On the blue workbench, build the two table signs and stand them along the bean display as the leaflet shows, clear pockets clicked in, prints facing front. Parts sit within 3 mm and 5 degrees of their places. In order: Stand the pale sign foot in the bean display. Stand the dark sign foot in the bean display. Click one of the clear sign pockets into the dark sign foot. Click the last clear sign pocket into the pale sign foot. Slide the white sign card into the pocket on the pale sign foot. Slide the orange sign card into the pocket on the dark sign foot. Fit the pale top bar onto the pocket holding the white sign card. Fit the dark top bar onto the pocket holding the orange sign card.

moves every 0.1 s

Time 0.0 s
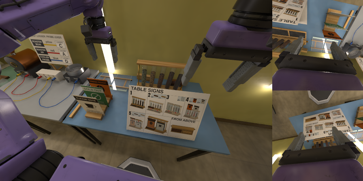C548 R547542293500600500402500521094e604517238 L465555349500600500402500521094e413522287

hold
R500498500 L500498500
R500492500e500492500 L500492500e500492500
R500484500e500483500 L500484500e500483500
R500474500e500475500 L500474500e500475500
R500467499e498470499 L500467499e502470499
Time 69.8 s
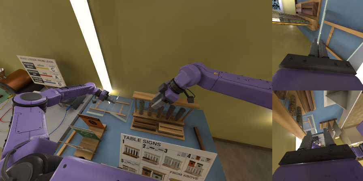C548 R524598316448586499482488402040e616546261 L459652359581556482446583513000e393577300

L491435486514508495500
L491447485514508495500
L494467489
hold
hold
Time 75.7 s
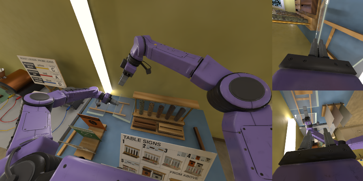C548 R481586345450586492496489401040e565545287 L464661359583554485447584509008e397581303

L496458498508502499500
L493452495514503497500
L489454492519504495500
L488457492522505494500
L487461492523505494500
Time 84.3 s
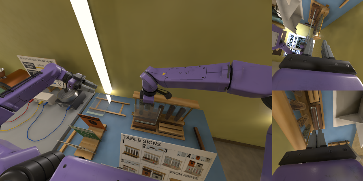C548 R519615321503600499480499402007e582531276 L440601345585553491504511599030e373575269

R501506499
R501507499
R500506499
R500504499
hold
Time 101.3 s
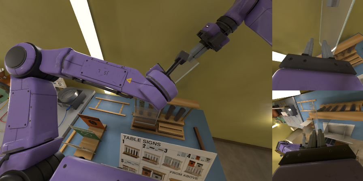C548 R560552343447585495584552487007e602535268 L532561332534540585565556448030e432535306

R509496480506476496500
R509496480506476496500
R509498481506476496500
R509498481506477495500
R508500481506477495500
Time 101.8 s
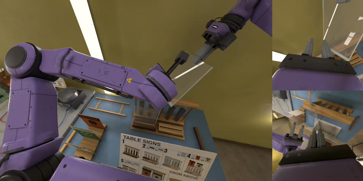C548 R564551335456589486587546519007e601532266 L532561332534540585565556448030e432535306

R508502481506477495500
R508504481506477496500
R508507481507477496500
R507510481507477496500
R506514482507477495500
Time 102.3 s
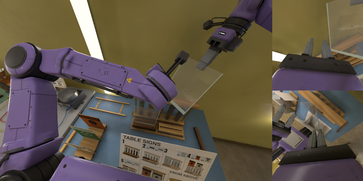C548 R567554327468593482578537550007e604530261 L532561332534540585565556448030e432535306

R505518482507477495500
R504524483507477495500
R503531483508477495500
R501541483508478495500
R500551483509478495500
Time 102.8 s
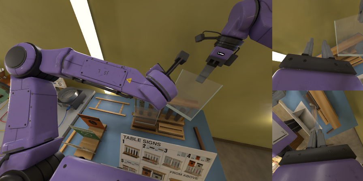C548 R568566321481597485560524576007e611532255 L532561332534540585565556448030e432535306

R498558483509478495500
R497562484509478495500
R496563484509478495500
R496564484509478495500
R496564484509479495500
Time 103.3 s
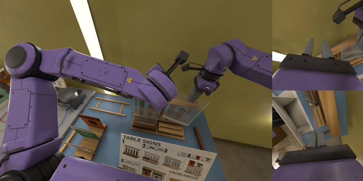C548 R567592315492599494535508593007e620541250 L532561332534540585565556448030e432535306

R496563485509481495500
R497554489506486497500
R498542493503492498500
R499527497
R499515499
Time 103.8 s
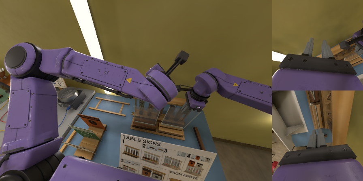C548 R566610311496600500521501598007e625548249 L532561332534540585565556448030e432535306

hold
hold
hold
hold
R500507500
R501514500
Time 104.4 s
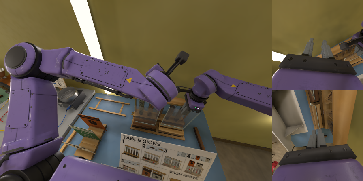C548 R566612311496600500521501598007e625549249 L532561332534540585565556448030e432535306

R501518500500499499500
R501516499
R500510500
R500505500500500500500
hold
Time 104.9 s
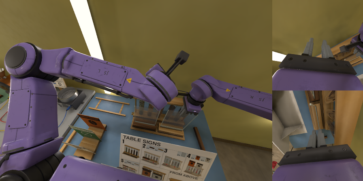C548 R567618311497600500520501598007e625551250 L532561332534540585565556448030e432535306

hold
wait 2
R500501499
R500502499
R500505499
R500506500
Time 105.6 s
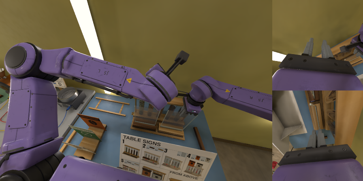C548 R567619311497600500520501598007e625551250 L532561332534540585565556448030e432535306

R500507500
R500506500
R500505499
hold
hold
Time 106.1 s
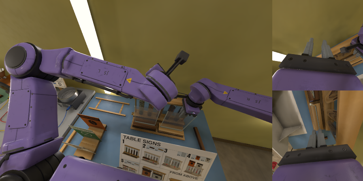C548 R567621311497600500520500598007e625552251 L532561332534540585565556448030e432535306

hold
hold
R500501500
R500503500
R500506500
R499507500
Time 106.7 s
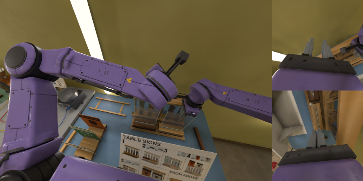C548 R567622311497600500520500598007e625552251 L532561332534540585565556448030e432535306

R500509500
R500511500
R501514500
R501516500
R501518500
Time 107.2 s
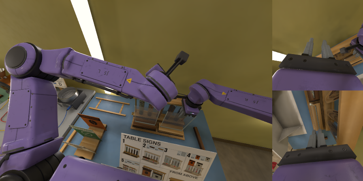C547 R567622312497600501520500598007e626553252 L532561332534540585565556448030e433535307

R501500501
hold
hold
hold
hold
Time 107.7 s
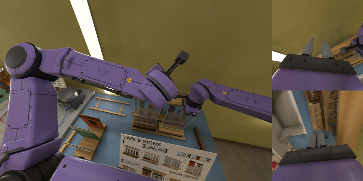C548 R567622311497600500520501598007e625552251 L532561332534540585565556448030e432535306

hold
hold
R500499500
hold
hold
hold
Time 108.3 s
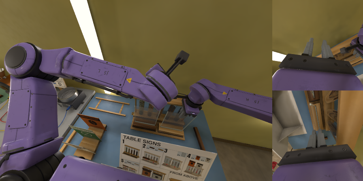C548 R567622311497600500520500598007e625552251 L532561332534540585565556448030e432535306

R500499500500500500523
hold
hold
hold
R500498499 L498499500
R500487499 L490489501
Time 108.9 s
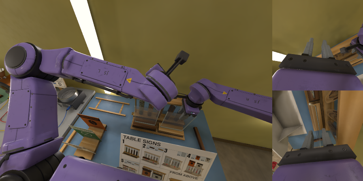C548 R567622311497600500520501598030e625552251 L532561332534540585565556448030e432535306

R498473499 L479477502
R491463499 L466462504e464498489
R482460498 L457453504e457500486
R472463498 L451446505e455502484
R467467498 L450445506e456503482
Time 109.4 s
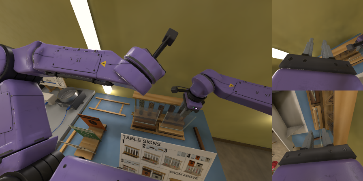C548 R563609311497600500520500598030e623547251 L519547333534540585565556448030e419534302

R473478498 L450444506e460504481
L450444506e464504481
R494496499 L450443506e469505482
L451443505
L451444505
